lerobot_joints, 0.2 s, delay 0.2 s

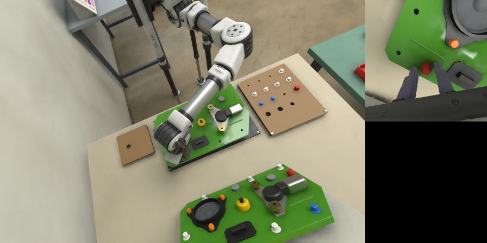R joints -17 99 95 82 80 86 72, 778 -242 52, 0 -1 -100, -69 73 -1, 32. Torso joints 628. Base. Camera 964 -179 705, -44 -2 -90, 37 91 -20
{"j1.pos": -16.8, "j2.pos": 99.4, "j3.pos": 95.2, "j4.pos": 82.1, "j5.pos": 79.9, "j6.pos": 85.6, "j7.pos": 72.3, "grip.pos": 29, "t1.pos": 627.8, "forward.pos": 0.0, "left.pos": 0.0, "turn_left.pos": 0.0}

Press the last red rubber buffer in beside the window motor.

{"j1.pos": -24.7, "j2.pos": 102.6, "j3.pos": 91.9, "j4.pos": 87.8, "j5.pos": 77.3, "j6.pos": 88.0, "j7.pos": 74.1, "grip.pos": 29, "t1.pos": 627.7, "forward.pos": 0.0, "left.pos": 0.0, "turn_left.pos": 0.0}
